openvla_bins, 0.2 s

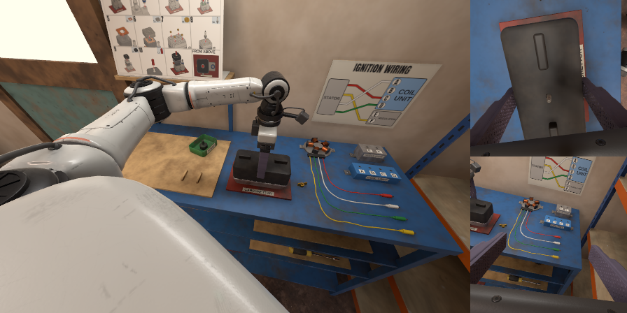R 398 114 77, 14 -22 97, 99 5 -13, 128. L 94 23 567, 0 73 68, -19 67 -72, 97. Base. Head 42 43. Camera 493, 0 -73 -68

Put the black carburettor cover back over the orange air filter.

128 128 128 128 128 128 255 128 129 129 128 127 127 224 128 128 128 128 128
